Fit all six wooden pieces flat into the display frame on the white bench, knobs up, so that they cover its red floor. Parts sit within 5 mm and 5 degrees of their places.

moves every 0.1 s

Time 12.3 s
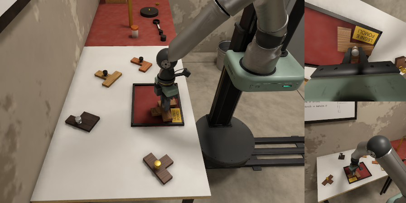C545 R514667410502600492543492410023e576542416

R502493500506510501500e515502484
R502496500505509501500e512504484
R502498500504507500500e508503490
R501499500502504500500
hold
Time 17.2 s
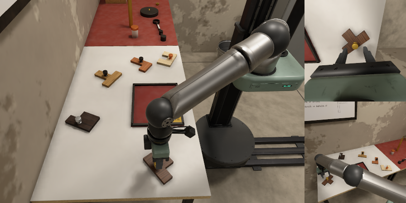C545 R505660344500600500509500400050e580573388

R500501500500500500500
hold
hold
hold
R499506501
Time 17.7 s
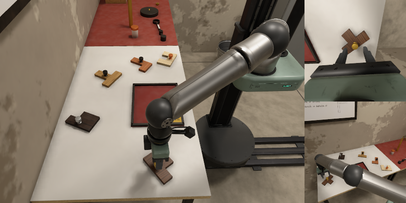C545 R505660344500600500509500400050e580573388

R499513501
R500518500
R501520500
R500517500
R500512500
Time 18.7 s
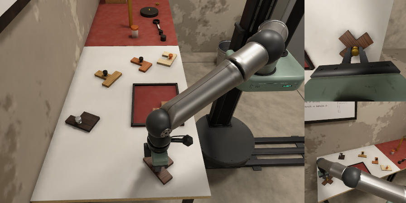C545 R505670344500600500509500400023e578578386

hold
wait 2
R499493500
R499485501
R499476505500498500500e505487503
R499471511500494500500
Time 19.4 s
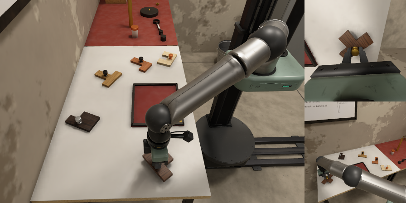C545 R505664345500600500510500400023e579575387

R497470522500488500500
R494472534500483500500
R493482542500480500500
R492491547501478500500
R492497549501476500500
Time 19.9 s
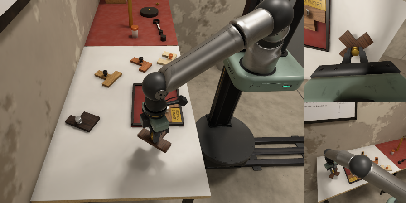C545 R502653365499600500542500409023e579559396

R492499549500476499500
R492499549500476499500e492483521
R492500547501477500500
R493505543501479500500
R494511538500481500500
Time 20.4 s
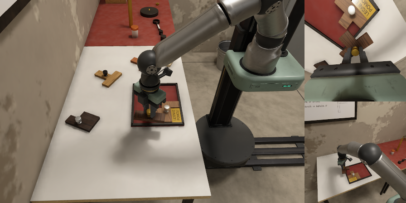C545 R497653391500600500577500437023e574550408

R496518527500487500500
R498522515500493500500
R499521505
R499515502
R500508500
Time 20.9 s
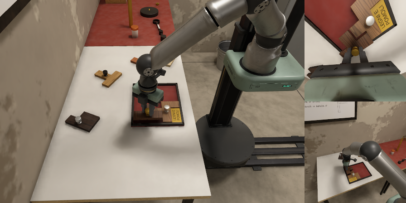C545 R496664399500600500585500448023e569552411

hold
hold
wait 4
R500500500500499500500
R501502500
R501504500
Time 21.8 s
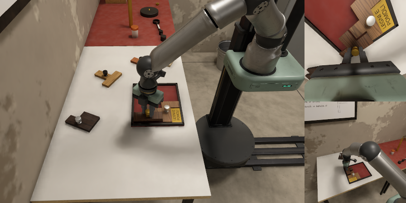C545 R496665399500600500586500448023e568553411

R500504500
R500505500
R500505500
R500505500
R500505500
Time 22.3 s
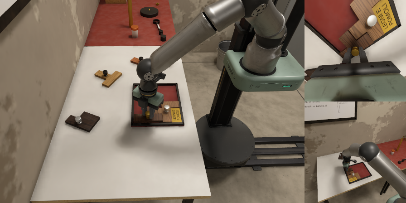C545 R496668399500600500586500448023e567554411

R501505499
R501504500
R500503500
hold
hold
hold
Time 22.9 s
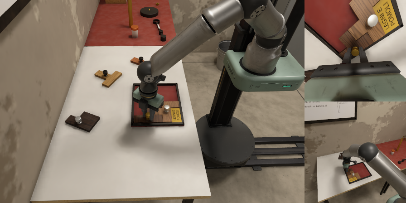C545 R496669399500600500586500448023e567555410

hold
R500500500500500500513
hold
hold
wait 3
R500493500
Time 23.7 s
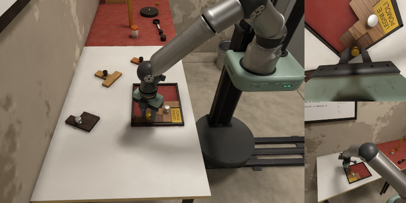C545 R496669399500600500586500448036e567555410

R500486500
R498479502
R495476507500500500504
R488477517499501500500
R480483527499501501510
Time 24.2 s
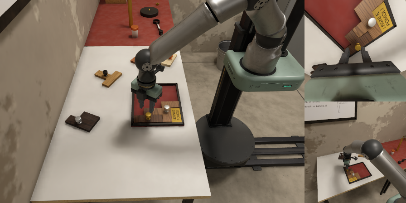C545 R495659401500600500586500448036e568550414

R472491536499501501500
R468497542499502501514e478509518
R465500545498502501500
R465500545
R465500547499501501500
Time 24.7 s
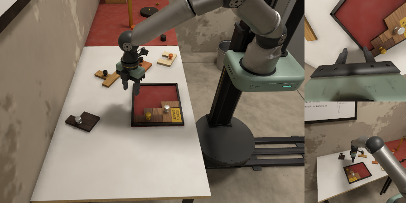C545 R478656423498600497584500446050e556554426

R465501546498502501500
R465500546498502501500
R465500546498502501500
R465500546498502502500
R465501546
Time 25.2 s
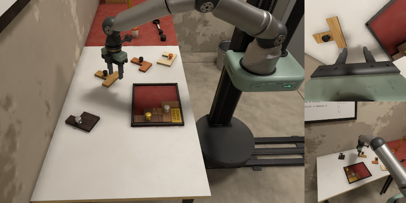C545 R456656452496600493582500443050e542565443

R467501543499501502500
R470501539
R477504530499501501500
R485508519499501501500
R492509509
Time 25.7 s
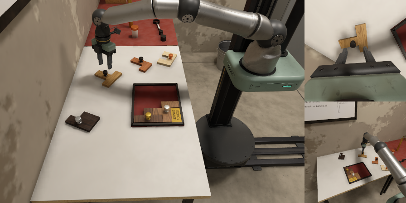C545 R442658470494600492581500441050e533583460

R497507503
R499505501
hold
hold
hold
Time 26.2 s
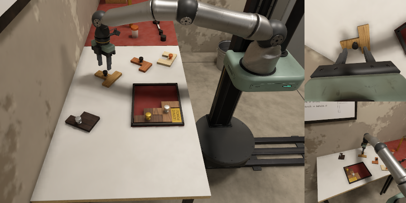C545 R441660471494599492581500441050e532585461

R500506499
R499513499
R499518498
R499520498
R499517498
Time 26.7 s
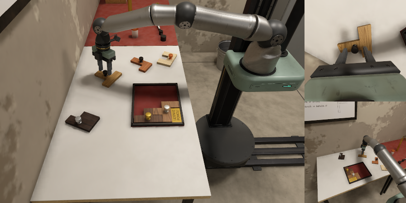C545 R441668470494599492581500441050e531589460

R499511500
R500506500
hold
hold
R500499500500500500462
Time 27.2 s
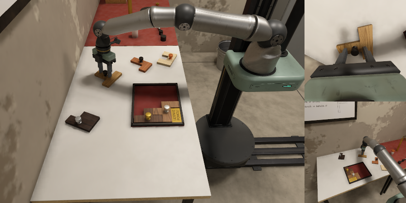C545 R440670470494599492581500441049e531591461

hold
hold
hold
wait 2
R499493500
R500485499500501500500
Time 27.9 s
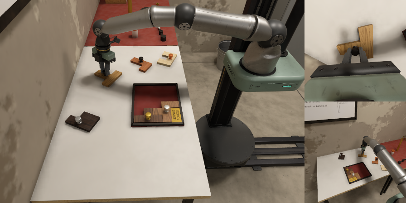C545 R440668470494599492581500441023e531590461

R503476497500504500500
R507470494500509500500e508473486
R514468487500519500500
R521472480500529500500
R526480476500536499500
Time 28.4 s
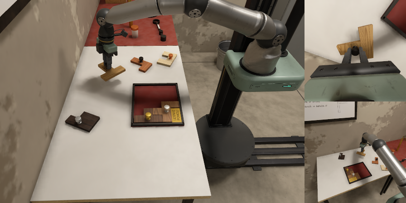C545 R448653463491599494554500416023e537573450

R529489474500540499500
R530496472500541500500
R530498472500541500500e524483458
R530499472500542499500
R530500472500542499500
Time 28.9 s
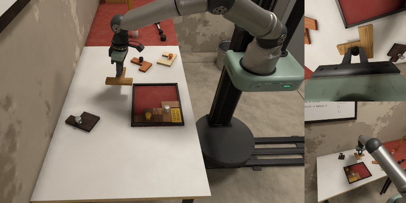C545 R464651447489599502477500403023e551560428

R531500473500542499500
R531500472500541500500
R531499471500541500500
R531499472500542500500e526504465
R531500472500542499500
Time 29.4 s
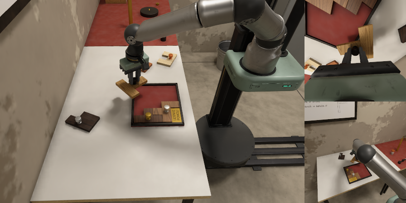C545 R482651432494599509414499449023e565559409

R531502471500541499500
R528507475500538500500
R524513478500532500500
R517520485500522500500
R510523491500513500500
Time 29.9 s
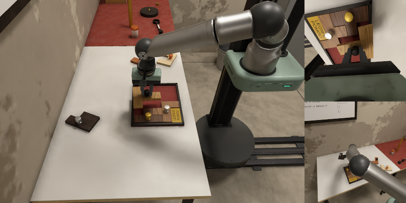C545 R494657421500599510400500503023e575564396

R504521496500506500500
R500515499
R500508500
Re500504497
R500500500
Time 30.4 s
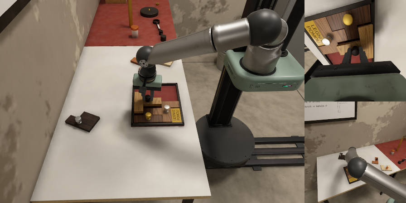C545 R495664420501599510400500508023e575568394

hold
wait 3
R500500500
R500502500
R501504500
R500505500
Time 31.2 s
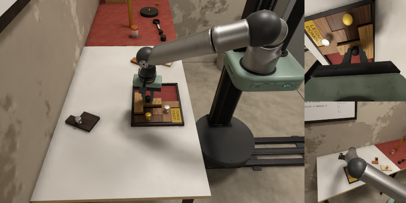C545 R496665420501599510400500508023e574568393

R500505500
R500505500
R500504499
R499504498
R499504498
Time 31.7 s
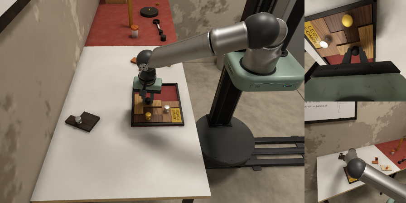C545 R495668419501599510400500508023e574570393

R499504499
R500504499
hold
hold
R500500500500500500513
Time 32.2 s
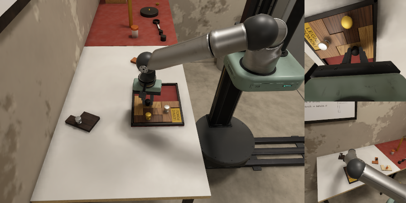C545 R495669419501599510400500508023e573571393

hold
hold
hold
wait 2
R500494500
R499487500
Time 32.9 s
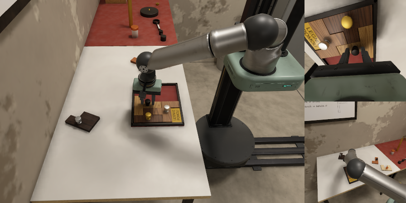C545 R495668419501599510400500508036e574570393

R497480499499501500500
R492476497497503500504
R480479493493506500500
R467485488488510502506
R455493484484513503500
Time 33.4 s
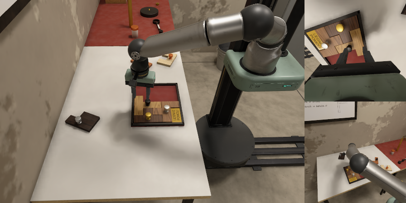C545 R486658416500600500402500518046e569566399

R447498481482515505504e465514525
R442500480480516507500e466518525
R440499479480517508500
R438499480480517509500
R439499480481517511500
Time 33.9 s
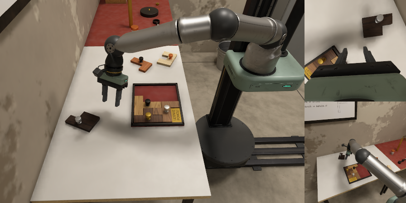C545 R458657406486594470410500544050e550576414

R442499482483516512500
R447500484485515511500
R459506488488512509500
R473511492492508507500
R486513496496504504500e496516501
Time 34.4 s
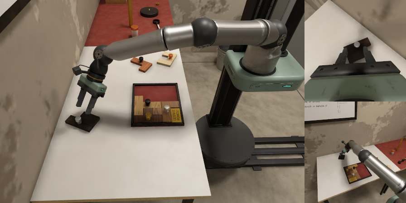C545 R431658397460579453425501566050e541588423

R495512499
R499507499
R500502500500501501500
R500500500
hold
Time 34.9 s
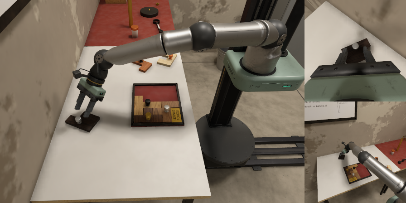C545 R429661397457577453426500568050e541590422

hold
R497505497
R494510494
R492515492
R492515491
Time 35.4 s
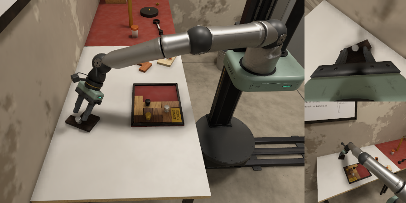C545 R427664395457577453426500568050e539596424

R493513492
R495509494
R497504497
hold
hold
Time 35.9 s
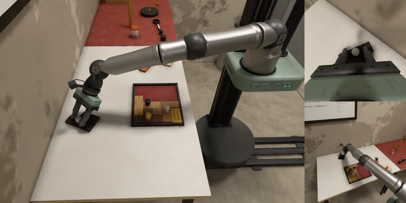C545 R424670392457577453426500568050e537603426

R500500500500500500462
hold
hold
hold
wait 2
R500494500
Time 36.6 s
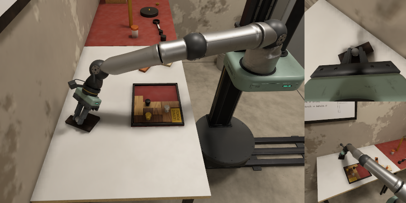C545 R424669392457577453426500568023e537603426

R501486501500499500500
R506475502500496500500
R513468505500492500500
R526466510500485500500
R539469516500478500500e511457499
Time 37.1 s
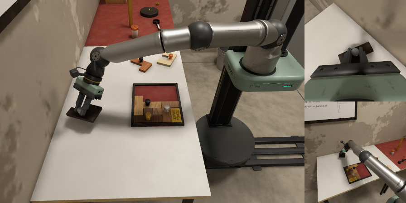C545 R430656394463577448418499557023e540588425

R550477520500473499500e509462503
R556487522500469499500e508469507
R558494524500467499500e505477509
R559498525500466499500e504482508
R558500526500467499500
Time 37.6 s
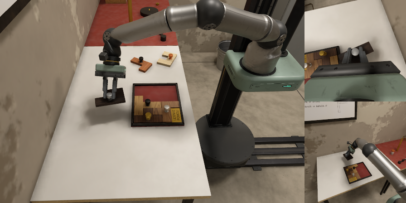C545 R461649406497577436400499503023e545571427

R558500527501467499500
R559500528501466499500
R558500527500467499500
R557500528500467499500e508490496
R557500529501467499500e510490492
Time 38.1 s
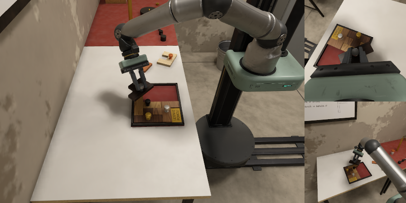C545 R490649420532577444414499450023e549563428

R557500530501467499500e513487491
R556502531501467499500
R550508528501470499500
R542515524501474499500
R529523517501481499500
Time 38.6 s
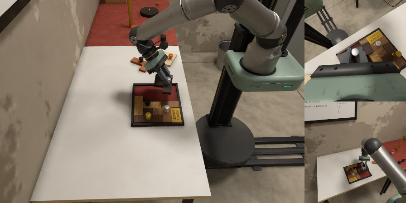C545 R519652435557577472456500410023e556557423

R517526510500489500500
R507523505500495500500
R502516502
R500509501
hold
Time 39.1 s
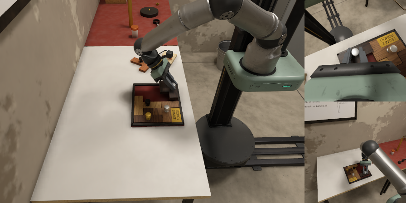C545 R526663439561577481470500405023e554561422

hold
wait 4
R500501500
R500502500
R499503500
R499504500
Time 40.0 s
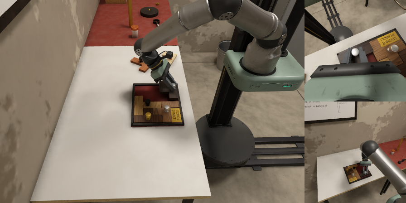C545 R526664439561577481470500405023e553562422

R500505500
R500506500
R501505500
R502504501
R503504501
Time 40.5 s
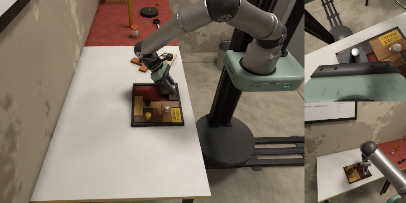C545 R526667439561577481470500405023e552563421

R502505500
R501504500
hold
hold
R500500500500500500513
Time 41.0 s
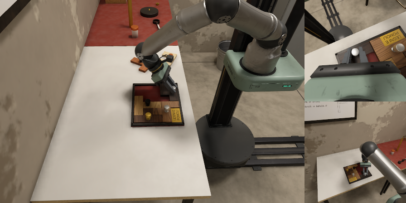C545 R527669440561577481470500405023e552564421

hold
hold
hold
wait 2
R500494500e503499497
R500486500
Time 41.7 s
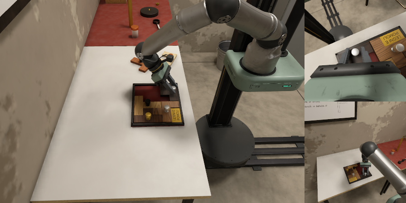C545 R527668440561577481470500405036e552564421

R500479503
R500476508501502502504
R500479517502505505500
R500485529503507508506
R499493540504509510500
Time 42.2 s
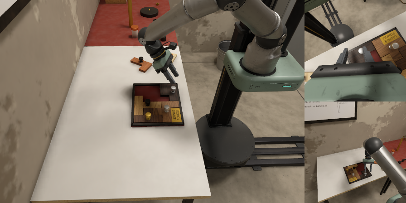C545 R527657445556581480465500406046e558554424

R499499547506510512504
R499501550507511513500e503488513
R499501551507511513500e502490513
R499502552508511513500
R499501552509512513500
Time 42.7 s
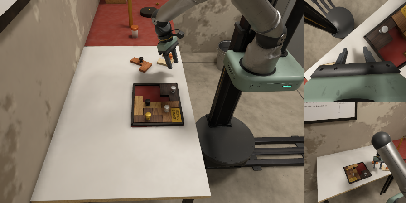C545 R526657475528594481445500417050e559547433

R499501552510512512500
R499501552510511511500
R499500549509510510500e496498514
R500500546509510510500e496500512
R499503535508508507500e496501510
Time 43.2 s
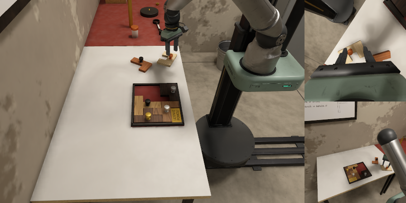C545 R525657503504600495428500431050e557545442

R500505522505505504500e496502508
R500506511503502502500
R500505504
R499503500
hold
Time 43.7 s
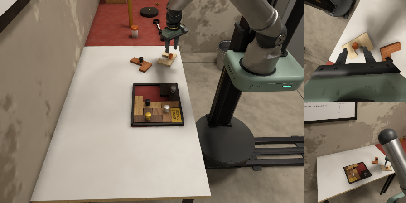C545 R525660510501600500425500434050e556546445

hold
R500506500
R500513500
R501518500
R501520500
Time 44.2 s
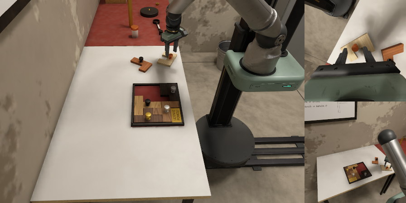C545 R525664509501600500425501434050e553548446

R500517500
R500512500
R500506500500500501500
hold
hold
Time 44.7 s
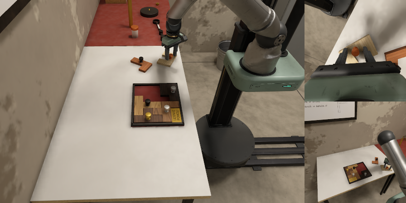C545 R526671510500600500425500434050e551551448

R500499500500500500462
hold
hold
hold
hold
hold
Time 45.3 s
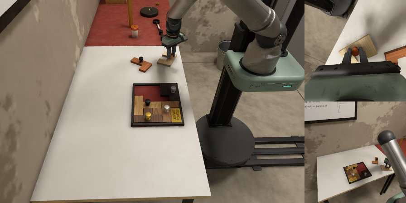C545 R526670510500600500425500434023e551551448

R499493500
R499485499500499500500
R498477495500496500500
R495471489500490500500e516485487
R489469479500480500500
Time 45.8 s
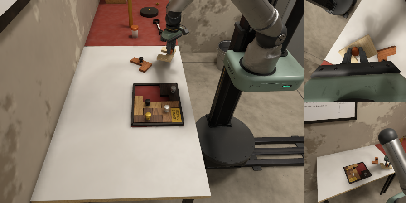C545 R524659506500600500433500425023e556545444

R484472469500471500500
R480481462500464499500
R478490457500459499500
R476496455500458500500
R477498455499457501500e508497492
